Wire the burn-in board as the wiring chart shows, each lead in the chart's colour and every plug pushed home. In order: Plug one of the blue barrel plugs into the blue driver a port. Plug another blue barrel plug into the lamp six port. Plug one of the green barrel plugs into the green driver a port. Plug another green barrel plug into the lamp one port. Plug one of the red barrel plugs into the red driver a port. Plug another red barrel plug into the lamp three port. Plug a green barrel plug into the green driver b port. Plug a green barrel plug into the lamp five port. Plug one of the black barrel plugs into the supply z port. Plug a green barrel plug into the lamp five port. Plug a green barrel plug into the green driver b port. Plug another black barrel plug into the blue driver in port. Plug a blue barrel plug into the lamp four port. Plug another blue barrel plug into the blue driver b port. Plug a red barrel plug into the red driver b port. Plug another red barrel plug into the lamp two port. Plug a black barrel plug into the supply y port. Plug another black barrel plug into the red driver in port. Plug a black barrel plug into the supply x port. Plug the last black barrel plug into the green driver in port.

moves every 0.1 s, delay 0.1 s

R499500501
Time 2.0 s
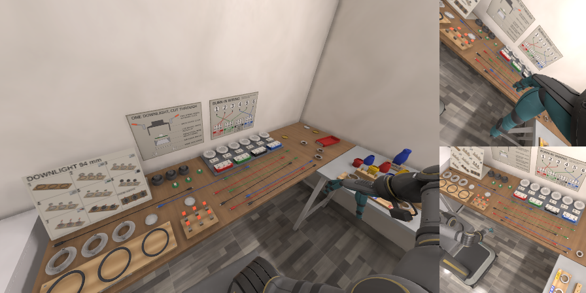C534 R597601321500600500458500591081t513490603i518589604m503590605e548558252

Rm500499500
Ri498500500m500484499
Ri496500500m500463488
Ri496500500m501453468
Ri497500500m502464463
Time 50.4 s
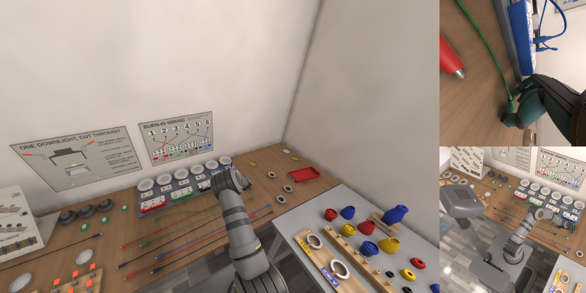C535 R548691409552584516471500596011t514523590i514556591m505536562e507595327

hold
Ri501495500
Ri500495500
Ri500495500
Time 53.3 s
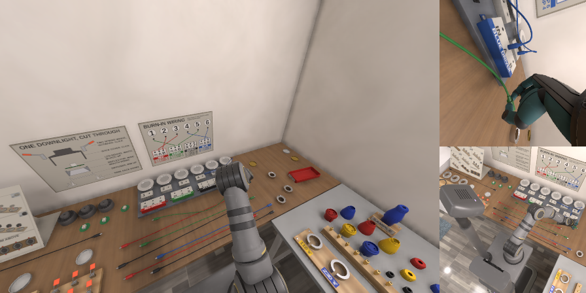C535 R546676407548586516474497597003t515526591i516546592m505537553e511584322

R462471485506512522500
R457474483506512523500
R454479483506512524500t501510496i502491494
R452482483506512524500t501509496
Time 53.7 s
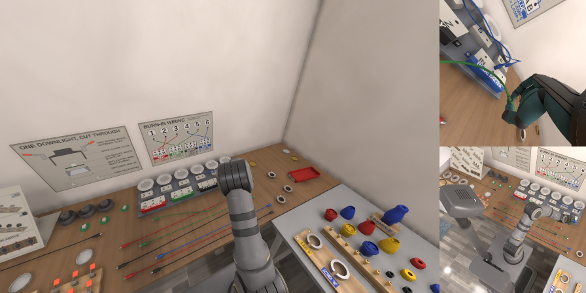C535 R534667403528594517488485598003t515526591i516546592m505537553e512574315

R451485483506512524500
R450486483506512524500
R451488483507512524500
R450489484507512523500
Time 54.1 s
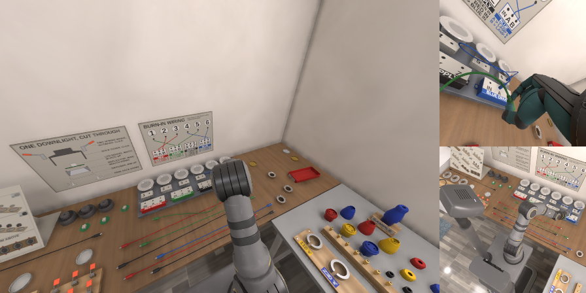C535 R518663398506597522506478597003t515526591i516546592m505537553e509568308

R450491484507512523500
R449492485506512523500e482495482
R449492486506511524500e482497483
R448493486506511524500e481499484
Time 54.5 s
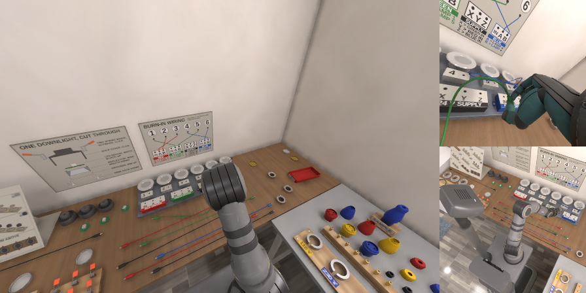C535 R500658397485594530525474593003t515526591i516546592m505537553e501564305

R448495487507512524500e482501486
R447496488507512523500e481503488
R447498489507512523500e480505490
R447498490507512523500t500511495i502489493e479508491
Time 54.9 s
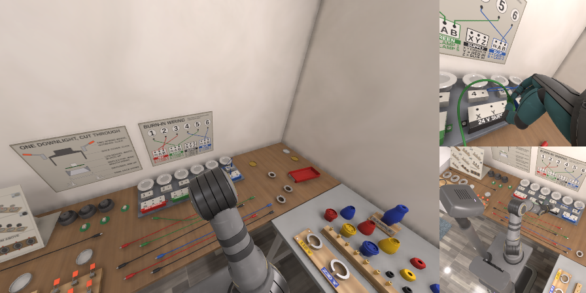C535 R483656394466586540543476587003t515526591i516546592m505537553e496564301

R447500491507512524500t501513493i503488491e478510493
R447501492507512524500t501515493i503486490
R446504494507511524500t502516491i503485488
R446507497507511523500t502518490i504483487
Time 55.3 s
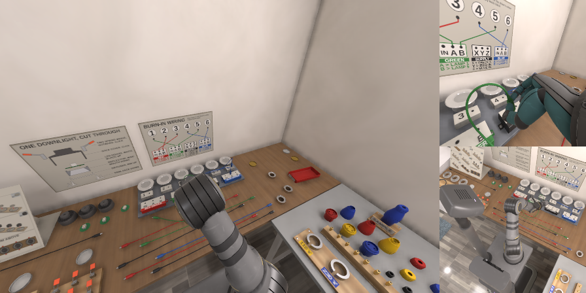C535 R466655391452572551559483579002t514526591i516546592m505537553e489567298

R447513501506510521500
R449520504505509517500t503518490
R458528506503506512500
R469532507
